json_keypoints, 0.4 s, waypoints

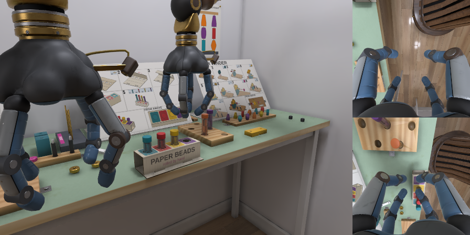R 507 -14 133, 0 0 -100, -73 68 0, 42, tips 0 -31 179, 31 0 179, 0 31 179, -30 0 178. L 304 339 128, 0 0 -100, -68 -73 0, 99, tips 0 60 179, 60 0 178, 0 -60 179, -60 0 179. Base. Camera -33 361 283, 82 -51 -25, -53 -85 -2
{"right": {"points": [506.8, -13.9, 253.3, 529.9, -34.9, 133.4, 484.8, 7.2, 133.2], "thumb": [0.0, -30.7, 178.7], "index": [30.9, 0.2, 178.5], "middle": [-0.4, 30.6, 178.5], "ring": [-30.5, 0.0, 178.3]}, "left": {"points": [303.4, 339.2, 248.2, 262.9, 295.6, 128.0, 344.3, 383.0, 128.3], "thumb": [0.0, 59.6, 178.8], "index": [59.9, 0.0, 178.5], "middle": [0.2, -59.5, 178.6], "ring": [-59.8, 0.2, 178.5]}, "base": [0.0, 0.0, 0.000]}

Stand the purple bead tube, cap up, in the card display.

{"right": {"points": [583.4, -160.4, 253.1, 606.2, -181.8, 133.2, 560.9, -139.5, 133.0], "thumb": [0.0, -30.5, 178.5], "index": [30.5, 0.2, 178.5], "middle": [-0.5, 30.3, 178.5], "ring": [-30.1, 0.0, 178.3]}, "left": {"points": [303.4, 339.4, 248.3, 262.9, 295.8, 128.2, 344.3, 383.3, 128.4], "thumb": [0.0, 59.2, 179.0], "index": [60.4, -0.8, 178.9], "middle": [0.2, -59.1, 178.9], "ring": [-59.9, 0.1, 178.5]}, "base": [0.1, -0.1, 0.000]}
